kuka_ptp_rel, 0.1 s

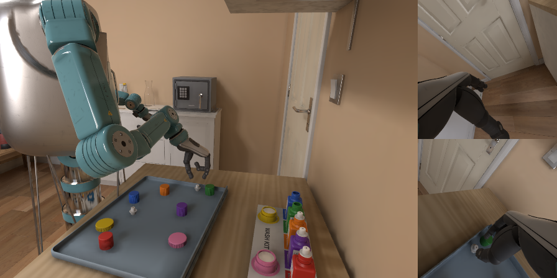R joints 13 34 -49 120 -8 -88 75, 374 -190 62, 0 0 -100, 93 -35 0, 16, tips 15 25 124, 15 69 126, 7 44 74. L joints -25 51 -4 117 21 -44 35, 336 368 44, 0 0 -100, -100 0 0, 96, tips 15 12 123, 21 -106 124, 4 -106 125. Torso joints 383. Base. Camera 111 -915 419, 37 89 -28, 93 -38 2

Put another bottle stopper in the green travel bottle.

R: PTP_REL {A1 -0.05, A2 0.04, A3 0.02, A4 -0.15, A5 -0.01, A6 0.21, A7 0.03}
R: GRIP(15.5)
